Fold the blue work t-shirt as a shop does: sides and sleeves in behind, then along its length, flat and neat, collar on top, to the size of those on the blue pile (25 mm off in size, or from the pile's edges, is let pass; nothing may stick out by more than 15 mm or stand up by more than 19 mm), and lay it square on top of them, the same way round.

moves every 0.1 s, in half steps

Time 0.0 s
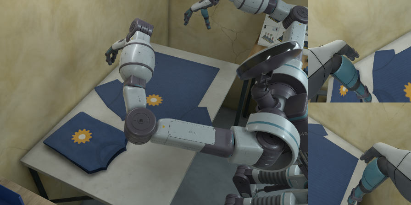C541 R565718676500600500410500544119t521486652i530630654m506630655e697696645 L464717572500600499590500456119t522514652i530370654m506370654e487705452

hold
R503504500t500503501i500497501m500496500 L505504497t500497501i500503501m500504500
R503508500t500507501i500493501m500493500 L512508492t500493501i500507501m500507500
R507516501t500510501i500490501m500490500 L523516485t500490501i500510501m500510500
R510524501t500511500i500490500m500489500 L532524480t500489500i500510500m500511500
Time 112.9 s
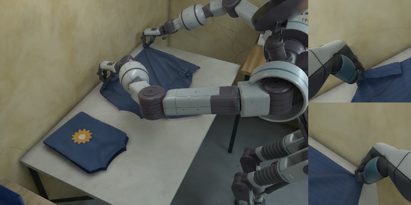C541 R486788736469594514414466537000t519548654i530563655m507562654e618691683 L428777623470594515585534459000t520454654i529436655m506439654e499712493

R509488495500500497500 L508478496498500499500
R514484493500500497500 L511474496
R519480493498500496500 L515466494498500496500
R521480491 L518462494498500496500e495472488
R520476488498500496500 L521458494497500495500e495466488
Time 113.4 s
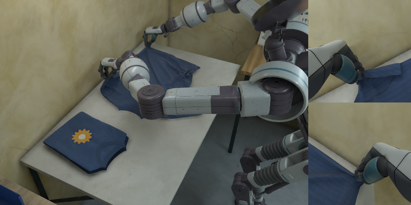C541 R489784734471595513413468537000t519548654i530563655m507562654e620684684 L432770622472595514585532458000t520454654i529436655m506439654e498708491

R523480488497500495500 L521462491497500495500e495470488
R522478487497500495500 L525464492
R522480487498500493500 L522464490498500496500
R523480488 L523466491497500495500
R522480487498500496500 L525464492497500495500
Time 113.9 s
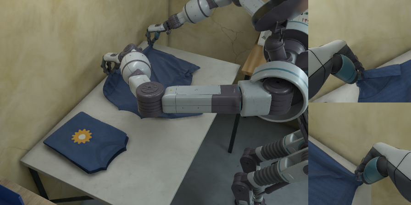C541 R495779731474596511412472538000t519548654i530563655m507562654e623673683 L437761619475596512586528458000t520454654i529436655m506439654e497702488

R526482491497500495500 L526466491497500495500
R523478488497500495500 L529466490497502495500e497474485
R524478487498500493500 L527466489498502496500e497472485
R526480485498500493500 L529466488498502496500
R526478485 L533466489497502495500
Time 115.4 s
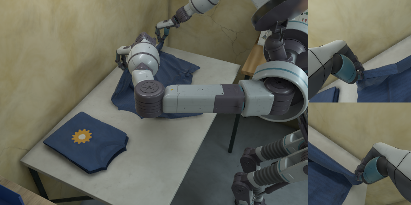C541 R512770722486599506409485539000t519549654i530563655m507562654e625647676 L461747609487599507587515452000t520454654i529436655m506440653e496693476

R518516494497500495500 L536524486497504495500
R514514493497500495500 L536530486
R514516493498500496500 L530534483497502495500e500508487
R513516490498500496500 L531534485
R515518492498500496500 L530530486497502495500
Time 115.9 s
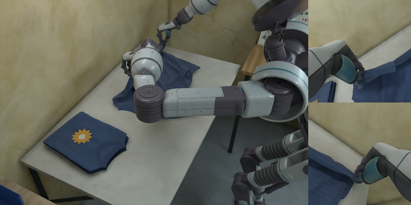C541 R517774720490599504409489539000t519549654i530563655m507563654e623645675 L470754605491599506586511450000t520454654i529436655m506440653e496695472

R515516492498500496500 L533532486497502495500
R515518494500500494500 L528532485497502495500
R514516493498500496500 L530534486498502496500
R513516490498500496500 L527532486498502496500
R515514492498500496500 L527530486497502497500e501506493
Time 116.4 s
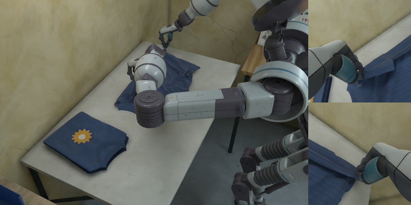C541 R520778718494600503408493539000t519549654i530563655m507563654e622645675 L477763602494600504586507449000t520455654i529436655m506440653e496700470

R515514492498500496500 L529530488497502497500
R515514492498500496500 L527532489498502496500
R516516493498500496500 L524534487498502496500
R514514493498500496500 L524534487498502496500
R514514493 L524534487497502497500
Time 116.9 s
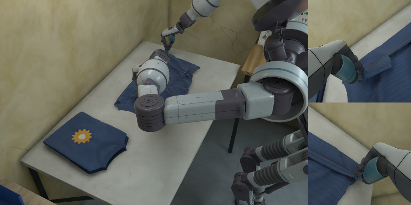C541 R524781716497600501408497539000t519549654i530563655m507563654e621645674 L484770599497600502585504447000t520455654i529436655m506440653e497703468

R514516493500500497500 L525534489497502497500e501510496
R515516494498500496500 L525534489498502496500
R512514495 L521532491498502496500
R509510492 L516530490
R508510494500500497500 L511522493
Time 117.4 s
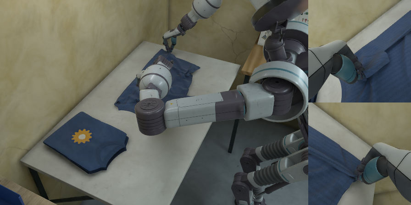C541 R528785714499600500408499539000t519549654i530563655m507563654e622646675 L490779596500600500584501446000t520455654i529436655m506440653e497707466

R505506497 L510514498498502499500
hold
L501504498
hold
hold
L500498500
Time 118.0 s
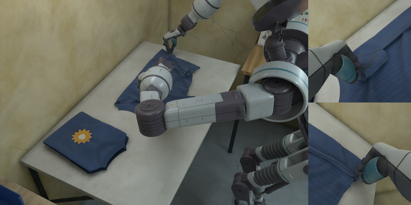C541 R528786714500600500408500539000t519549654i530563655m507563654e621646675 L491781595500600500584500445000t520455654i529436655m506440653e498708466

hold
hold
R503504500 L505508497
R505506497 L509514495
R508508496 L512520495
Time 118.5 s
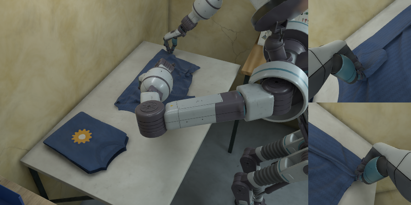C541 R529786714500600500408500539000t519549654i530563655m507563654e622647675 L492782595500600500584500445000t520455654i529436655m506440653e498709466

R508506496 L512516495
R510508498 L512518495e501504498
R508510496 L512518495
R505508497 L514518496
R508510496 L512520495
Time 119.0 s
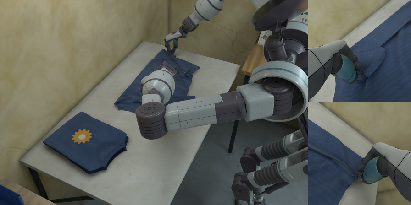C541 R531788713500600500408500539000t519549654i530563655m507563654e626649678 L495787594500600500584500445000t520455654i529436655m506440653e498711465

L508512496
hold
hold
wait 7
Lt503478492i500513495m500501498
Lt502496497i500497499m500489500
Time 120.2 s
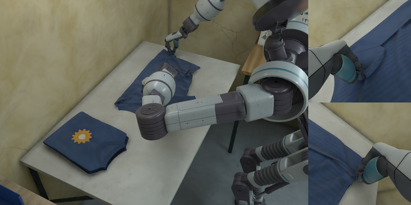C541 R531789713500600500408500539000t519549654i530563655m507563654e628650679 L496788593500600500584500445000t520455654i530436655m506439653e498712465

Lt501509499i500485499m500487500
Lt501512500i499483499m500481501
Lt501514501i500484499m500487501
Lt500506501i500494500m500493501
Lt500501500
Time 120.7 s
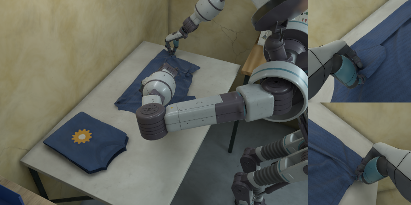C541 R531789713500600500408500539000t519549654i530563655m507563654e628650679 L496788593500600500583500445028t521466653i530417654m506419654e498712465

Li500502500
hold
Li500501500
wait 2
L500490500
L500476500
L498458499e497476495
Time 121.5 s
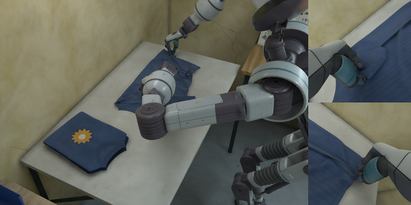C541 R531789713500600500408500539000t519549654i530563655m507563654e628650679 L496785593500600500584500445025t521465653i530419654m506419654e498711465

L498450499e495470496
L493456499500498500500e497476495
L487470497e498482496
L470486493500496500500e499486492
L453494487500496500500
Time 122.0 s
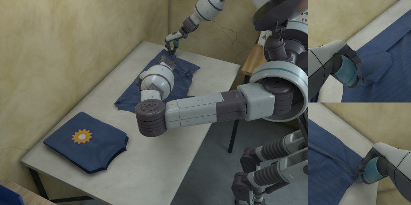C541 R531789713500600500408500539000t519549654i530563655m507563654e628650679 L492777592500600500585500447025t521465653i530419654m506419654e498705464

L436498483500496500500
L426496482500496500500
L418498483500494500500
L415500483e502492486
L419500484502496501500e502492486
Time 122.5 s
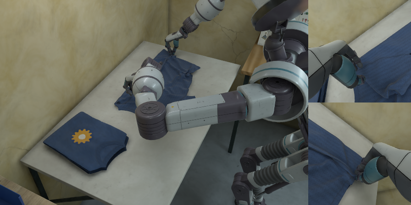C541 R531789713500600500408500539000t519549654i530563655m507563654e628650679 L473776588501600500586499450025t521465653i530419654m506419654e498704459

L426500485502494501500e501494493
L437514488500494500500e500504500
L442524491499494502500
L453536494500494503500
L461538496502494501500
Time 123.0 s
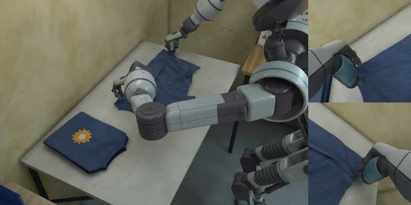C541 R531789713500600500408500539000t519549654i530563655m507563654e628650679 L458781586500600500589500454025t521465653i530419654m506419654e498705459

L471532497
L480524499500496500500
hold
L497504500
hold
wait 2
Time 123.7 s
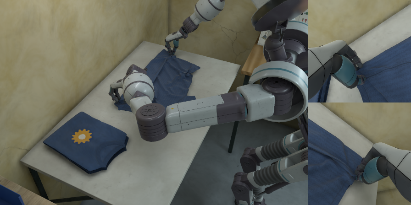C541 R531789713500600500408500539000t519549654i530563655m507563654e628650679 L455785585500600500590500456025t521465653i530419654m506419654e498708461

L500504500
L500506500
L500508500
L500506500
L500506500
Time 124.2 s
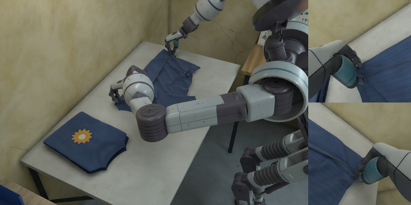C541 R531789713500600500408500539000t519549654i530563655m507563654e628650679 L455787585500600500590500456025t521465653i530419654m506419654e498709461

L500506500
L500506500
L500508500
hold
L500508500
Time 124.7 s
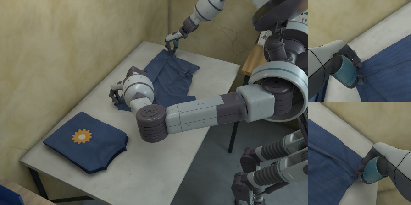C541 R531789713500600500408500539000t519549654i530563655m507563654e628650679 L454788585500600500590500456025t521465653i530419654m506419654e499710461

L500506500
L502508501
L502506501
L500506500
L500506500
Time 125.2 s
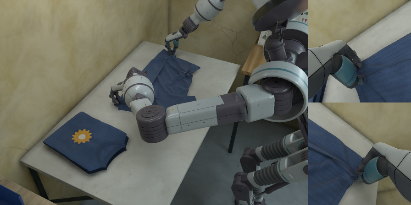C541 R531789713500600500408500539000t519549654i530563655m507563654e628650679 L455790585500600500590500456025t521465653i530419654m506419654e499711461

L500506500t500497500i500502500m500501500
Lt501493499i500504499m500502499
Lt501492498i500505499m500503499
Lt500495499
Lt499500500i500501500
Lt499503501i500499501
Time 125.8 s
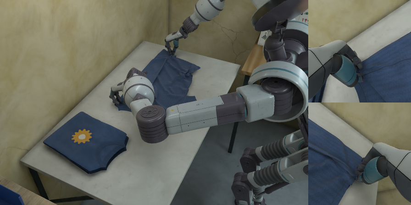C541 R531789713500600500408500539000t519549654i530563655m507563654e628650679 L455791585500600500590500456016t522459652i530424654m506422653e499711461

Lm500500501
hold
hold
Lm500501500
Lt500501501
Li500499500
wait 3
L500504500
L500506500
L500508500
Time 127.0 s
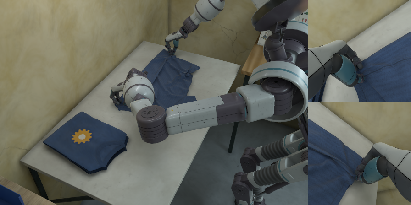C541 R531789713500600500408500539000t519549654i530563655m507563654e628650679 L455791585500600500590500456018t521462653i530423654m506423654e499711461

L499508502
L500510500
Li500500501
L498508499
hold
Lt500499500m500501500
hold
Li500499500
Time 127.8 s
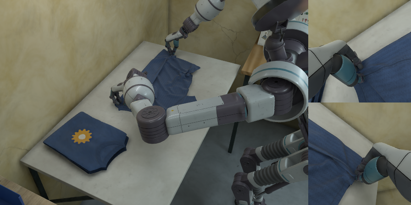C541 R531789713500600500408500539000t519549654i530563655m507563654e628650679 L454791585500600501590500456016t521461653i530424654m506424654e499712461

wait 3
R499502502 L501510498
R499500504
R501500508
R501500511
R503500513
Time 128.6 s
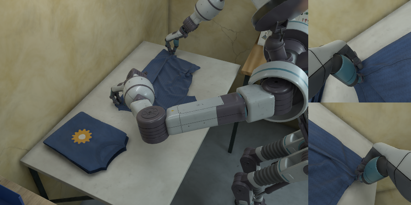C541 R531788714500600500408500539000t519549654i530563655m507563654e627649678 L455791585500600501590501456016t521461653i530424654m506424654e499712461

R503500513
R500498513
R500500513
R501500511
R502500507
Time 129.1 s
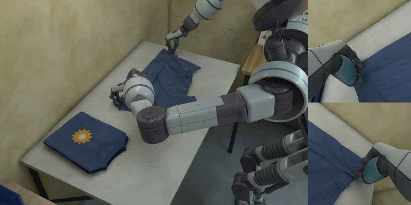C541 R532788717500600500408500539000t519549654i530563655m507563654e624648677 L455791585500600501590501456016t521461653i530424654m506424654e499712461

hold
R499500502
hold
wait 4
Rt505525490i499486494m500497497
Rt503503497i500504499m499511500
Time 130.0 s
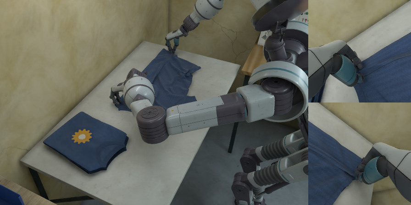C541 R532788717500600500408500539000t519550654i530565656m506564654e624648677 L455791585500600501590501456016t521461653i530424654m506424654e499712461

Rt502484499i500520499m500515500
Rt502478500i499519500m500521501
Rt501478501i499520499m500516501
Rt500490501i500509500
Rt500498500i500503500m500503500
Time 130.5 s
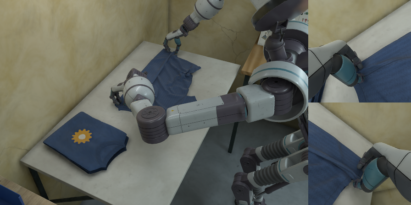C541 R532788717500600500408500539039t521528653i530588655m506587654e624648677 L455791585500600501590501456016t521461653i530424654m506424654e499712461

hold
Ri500499500
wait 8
R497502500
hold
hold
R500502500
hold
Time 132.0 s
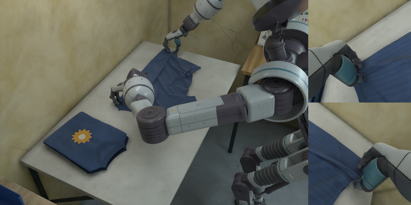C541 R532788717500600500408500539038t521529653i530587655m506587654e624648677 L455791585500600501590501456016t521461653i530424654m506424654e499712461

hold
hold
R498490499
R498476499
R500458497
R504450493
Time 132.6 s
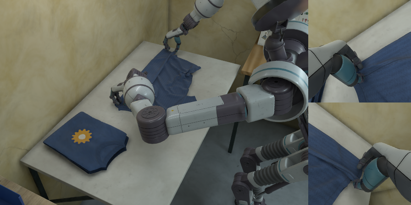C541 R532784717500600500408500539038t521529653i530587655m506587654e623644675 L455791585500600501590501456016t521461653i529424654m506424654e499712461

R506450487500498500500
R510460479500496500500
R518472473498492499500
R525478464498490499500
R534482453498490499500
